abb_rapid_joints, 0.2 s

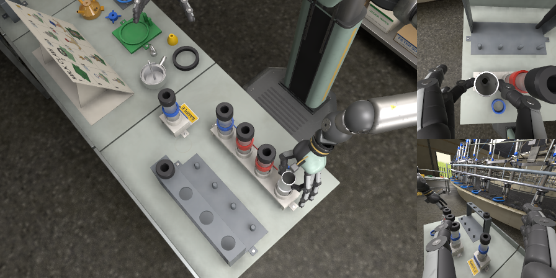R joints 4 29 22 137 -66 -2 143, 500 -150 399, 62 78 -7, 77 -60 21, 126, tips 0 -75 145, 23 74 147, 0 74 147, -23 74 147. L joints 109 82 -122 125 -51 -23 -149, 505 373 172, 50 -5 -87, -8 -100 1, 34, tips 0 26 145, 23 -77 145, 0 -25 146, -23 -77 145. Torso joints 832. Base. Camera 833 502 1256, -20 -32 -93, -76 65 -6
T_ROB_R: MoveAbsJ [4.2,28.6,22.0,137.1,-66.5,-1.8,143.1], vmax, fine, tool0;
T_ROB_R: g_MoveTo 126.1;
T_ROB_R: Set_thumb [0.0,-75.3,145.1];
T_ROB_R: Set_index [23.0,73.6,146.7];
T_ROB_R: Set_middle [0.0,73.6,146.7];
T_ROB_R: Set_ring [-23.0,73.6,146.7];
T_ROB_L: MoveAbsJ [108.7,82.1,-122.5,125.4,-51.3,-22.8,-149.2], vmax, fine, tool0;
T_ROB_L: g_MoveTo 33.8;
T_ROB_L: Set_thumb [0.0,26.0,144.6];
T_ROB_L: Set_index [23.0,-77.2,145.1];
T_ROB_L: Set_middle [0.0,-25.5,146.3];
T_ROB_L: Set_ring [-23.0,-77.3,145.1];
Set_torso [831.9];
Set_base [0.0,0.0,0.0];

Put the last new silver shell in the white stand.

T_ROB_L: MoveAbsJ [108.1,82.1,-122.7,125.3,-50.4,-23.2,-149.7], vmax, fine, tool0;
T_ROB_L: Set_thumb [0.0,26.7,144.5];
T_ROB_L: Set_index [23.0,-77.8,145.0];
T_ROB_L: Set_middle [0.0,-26.4,146.2];
T_ROB_L: Set_ring [-23.0,-77.9,144.9];
Set_base [-0.1,0.0,0.0];
